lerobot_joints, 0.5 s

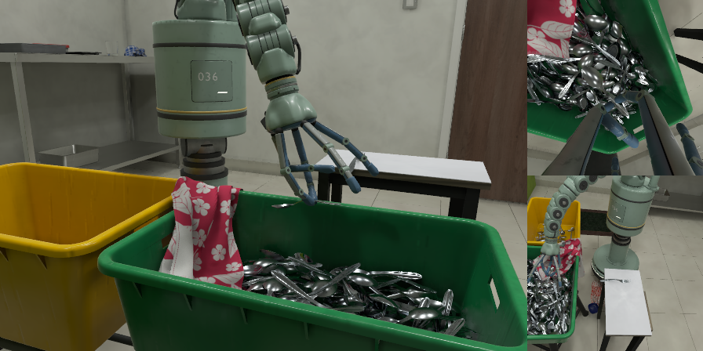R joints -4 31 5 9 -157 -12 114, 699 36 613, 29 19 -94, 68 65 34, 182, tips 0 50 141, 8 -3 193, 76 104 177, -76 104 177, -7 -2 192. Torso joints 86. Camera 1333 -320 853, -89 36 -26, 37 93 1
{"j1.pos": -4.3, "j2.pos": 31.2, "j3.pos": 5.1, "j4.pos": 9.3, "j5.pos": -156.8, "j6.pos": -11.9, "j7.pos": 113.9, "grip.pos": 100, "thumb_x.pos": 0.0, "thumb_y.pos": 50.1, "thumb_z.pos": 141.4, "index_x.pos": 8.3, "index_y.pos": -2.7, "index_z.pos": 192.8, "middle_x.pos": 75.9, "middle_y.pos": 104.5, "middle_z.pos": 176.7, "ring_x.pos": -75.9, "ring_y.pos": 104.5, "ring_z.pos": 176.6, "little_x.pos": -7.1, "little_y.pos": -2.3, "little_z.pos": 191.9, "t1.pos": 86.5}

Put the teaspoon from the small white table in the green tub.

{"j1.pos": -5.0, "j2.pos": 33.9, "j3.pos": 5.1, "j4.pos": 7.0, "j5.pos": -155.6, "j6.pos": -12.3, "j7.pos": 114.4, "grip.pos": 100, "thumb_x.pos": 0.0, "thumb_y.pos": 50.1, "thumb_z.pos": 141.1, "index_x.pos": 0.8, "index_y.pos": -0.2, "index_z.pos": 189.9, "middle_x.pos": 75.4, "middle_y.pos": 104.5, "middle_z.pos": 177.2, "ring_x.pos": -75.4, "ring_y.pos": 104.5, "ring_z.pos": 177.2, "little_x.pos": 0.0, "little_y.pos": 0.3, "little_z.pos": 189.0, "t1.pos": 86.5}
